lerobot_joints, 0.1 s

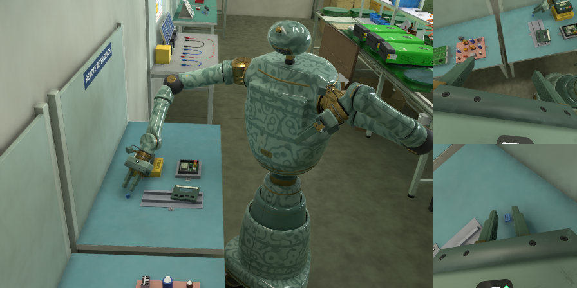R joints 83 47 -118 76 24 -17 -93, 633 -326 795, 70 16 -70, 22 -98 0, 28. L joints 20 84 22 127 -94 87 -53, 408 303 1201, 51 -54 -67, -85 -44 -30, 110. Torso joints 322. Base. Camera 1420 914 1774, -64 -61 -47, -71 70 5
{"right_j1.pos": 82.5, "right_j2.pos": 47.2, "right_j3.pos": -118.0, "right_j4.pos": 76.4, "right_j5.pos": 23.7, "right_j6.pos": -17.4, "right_j7.pos": -93.4, "right_grip.pos": 25, "left_j1.pos": 20.4, "left_j2.pos": 84.2, "left_j3.pos": 21.5, "left_j4.pos": 126.8, "left_j5.pos": -93.9, "left_j6.pos": 86.6, "left_j7.pos": -53.3, "left_grip.pos": 100, "t1.pos": 321.6, "forward.pos": 0.0, "left.pos": 0.0, "turn_left.pos": 0.0}

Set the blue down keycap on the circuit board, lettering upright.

{"right_j1.pos": 78.9, "right_j2.pos": 45.9, "right_j3.pos": -115.0, "right_j4.pos": 73.4, "right_j5.pos": 20.6, "right_j6.pos": -16.5, "right_j7.pos": -92.7, "right_grip.pos": 25, "left_j1.pos": 20.4, "left_j2.pos": 84.2, "left_j3.pos": 21.5, "left_j4.pos": 126.8, "left_j5.pos": -93.9, "left_j6.pos": 86.6, "left_j7.pos": -53.3, "left_grip.pos": 100, "t1.pos": 321.6, "forward.pos": 0.0, "left.pos": 0.1, "turn_left.pos": 0.0}
